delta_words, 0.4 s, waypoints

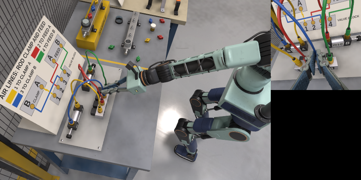R -48 827 474, -82 57 1, 2 1 100, 6. Camera 936, 8 86 50, 100 -10 0

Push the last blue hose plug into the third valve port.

R left 1 down 8 tipright 2 open 15
